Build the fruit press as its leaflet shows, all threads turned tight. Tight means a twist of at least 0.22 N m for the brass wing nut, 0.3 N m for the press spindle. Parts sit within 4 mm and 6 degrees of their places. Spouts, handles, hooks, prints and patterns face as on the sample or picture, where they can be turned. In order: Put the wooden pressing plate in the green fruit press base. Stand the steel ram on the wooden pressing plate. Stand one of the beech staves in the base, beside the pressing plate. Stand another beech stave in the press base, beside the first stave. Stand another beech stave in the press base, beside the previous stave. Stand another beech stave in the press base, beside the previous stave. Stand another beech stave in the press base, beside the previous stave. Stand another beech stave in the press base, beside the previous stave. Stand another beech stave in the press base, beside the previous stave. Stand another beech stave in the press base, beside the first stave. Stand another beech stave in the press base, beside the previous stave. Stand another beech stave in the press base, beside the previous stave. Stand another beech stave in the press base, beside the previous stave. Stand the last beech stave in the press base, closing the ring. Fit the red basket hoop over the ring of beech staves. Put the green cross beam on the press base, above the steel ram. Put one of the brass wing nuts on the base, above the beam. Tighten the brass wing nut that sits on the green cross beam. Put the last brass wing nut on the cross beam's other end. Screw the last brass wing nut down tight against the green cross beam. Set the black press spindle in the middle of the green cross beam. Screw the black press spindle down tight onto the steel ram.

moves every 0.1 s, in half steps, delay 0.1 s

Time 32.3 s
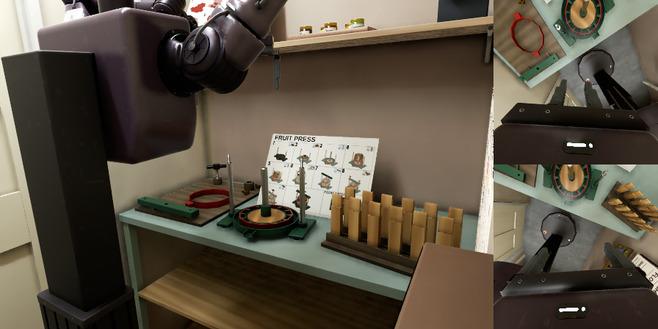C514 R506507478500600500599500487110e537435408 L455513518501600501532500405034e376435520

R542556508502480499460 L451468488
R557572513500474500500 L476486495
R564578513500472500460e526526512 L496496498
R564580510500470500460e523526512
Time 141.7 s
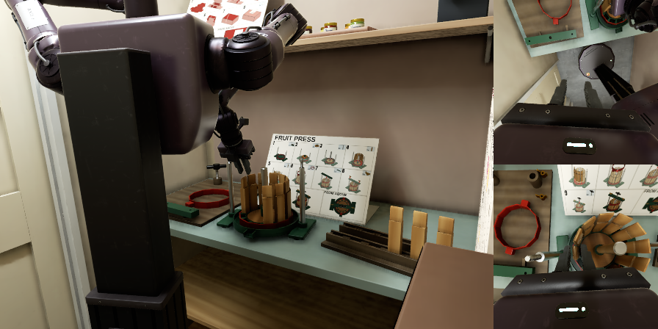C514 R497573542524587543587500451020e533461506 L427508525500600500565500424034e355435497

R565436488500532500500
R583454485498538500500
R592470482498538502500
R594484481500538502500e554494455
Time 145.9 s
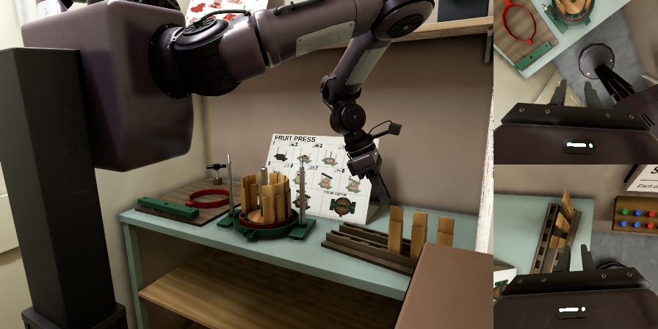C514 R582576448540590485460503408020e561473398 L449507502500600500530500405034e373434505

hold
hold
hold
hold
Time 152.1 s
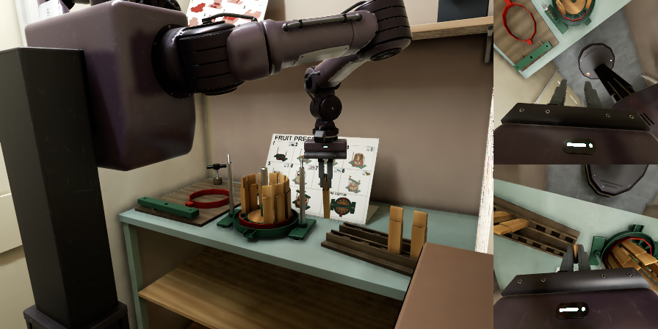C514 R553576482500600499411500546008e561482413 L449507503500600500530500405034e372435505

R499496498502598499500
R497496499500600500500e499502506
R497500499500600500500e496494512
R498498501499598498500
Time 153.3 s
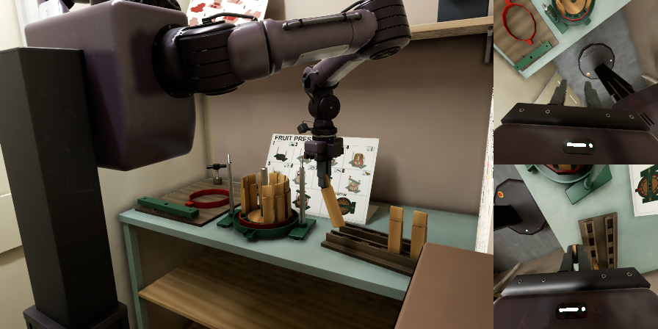C514 R549573485500600500583500556008e560478418 L449507502500600500530500405034e372435505

R405476540504520502500e480486552
R395484536513520506500e490502530
R393488528521520511500e499514510
R396488526527522514500e501512502
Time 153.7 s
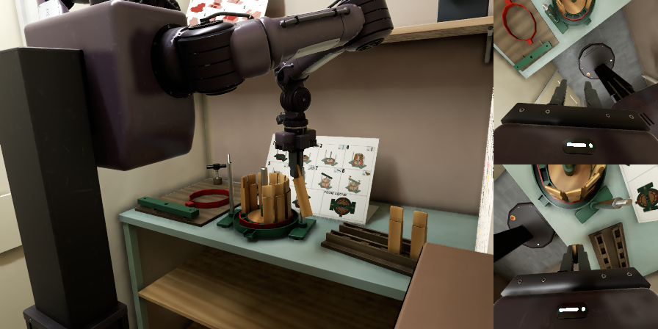C514 R527569493498600506590499543008e557477424 L449508503500600500530500405034e372435505

R398486529529522513500e501522506
R402492543530522510500
R411502562529522508500
R427518580529520508500
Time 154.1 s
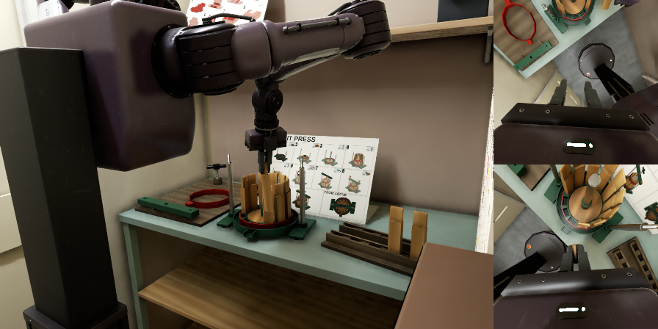C514 R506567502493596528596500527008e556482429 L449507502500600500530500405034e372435505

R444530588530520507500
R461540590529522506500e475544551
R471544583528520504500e472544546
R483544557522514501500e479540531
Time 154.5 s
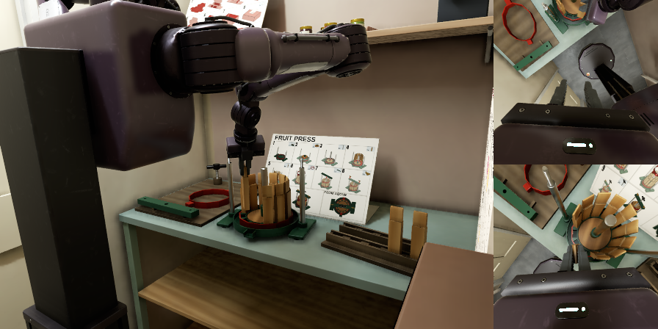C514 R494575522494587549599501511008e550492441 L449507503500600500530500405034e372434505

R494540529513508499500
R502524511
hold
hold
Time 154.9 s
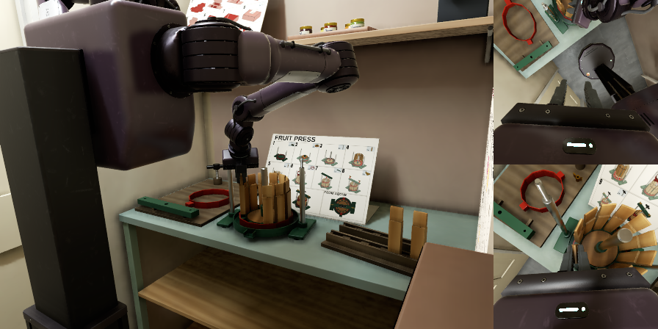C514 R493582528497583556600500506008e549496443 L449507503500600500530500405034e372434505

R501498497500500500500
hold
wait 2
R502498496
hold
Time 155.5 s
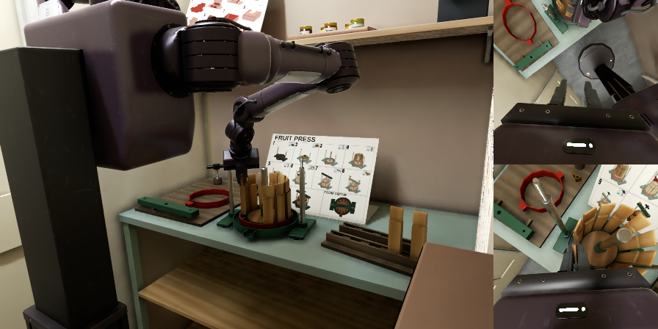C514 R493582528497583556600500506008e549496442 L449507503500600500530500405034e372434505

hold
hold
R499510498
R498520497498502501500
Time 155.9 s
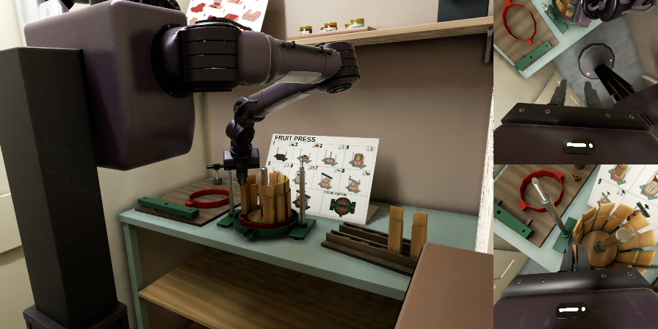C514 R493582528497583556600500506008e549497442 L449507503500600500530500405034e372434505

R495516491
R493504493497500499500
R494502506487500498500
R495506519476500499500
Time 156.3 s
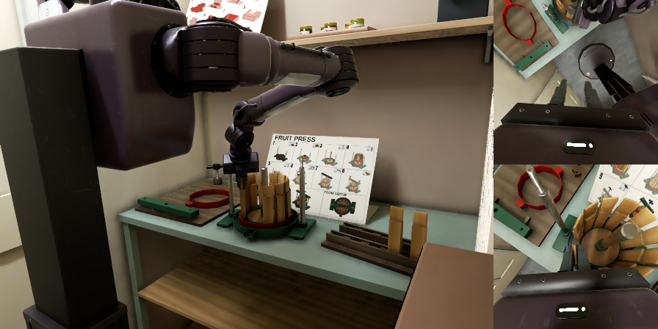C514 R492585528497584554600500505008e547498445 L449507503500600500530500405034e372434505

R497512523474500500500
R500516519481500500500
R502518511
R502516503
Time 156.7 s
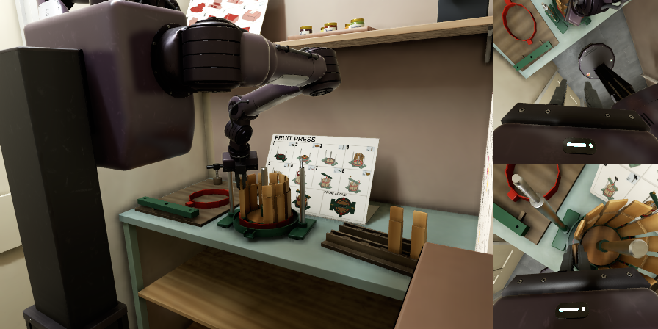C514 R492588532498592539600500505008e540498452 L449508503500600500530500405034e372434505

R502510499e493504504
R502506499502500499500
R502506499
hold
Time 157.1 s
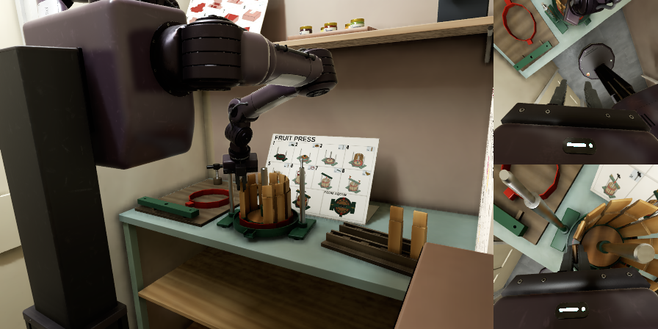C514 R492590533498592540600500505008e539498453 L449507502500600500530500405034e372434505

R502506499500500500512
hold
hold
hold
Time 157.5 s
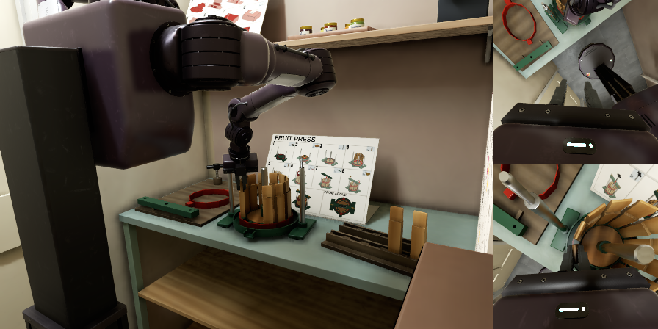C514 R492590533498592539600500505020e539498453 L449508503500600500530500405034e372434505

hold
hold
R500470496
R503440493
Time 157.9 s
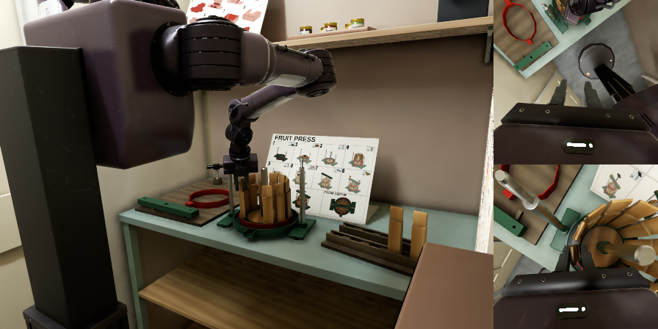C514 R492590533498592539600500505020e540497452 L449507503500600500530500405034e372434505

R517432485
R532444468e533466470
R556462449500496500500e549470449
R572480434500490500500e558482427
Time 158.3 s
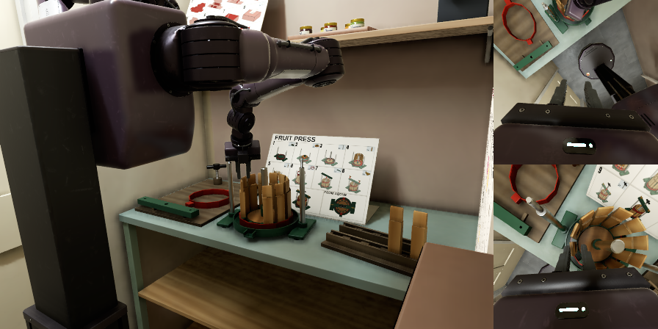C514 R497577529498592540600500506020e547490445 L449508503500600500530500405034e372435505

R579490430500484500500e559492412
R579496430500482500500e551494410
R578496431500482500500e542492408
R576498430500484500500e535496404
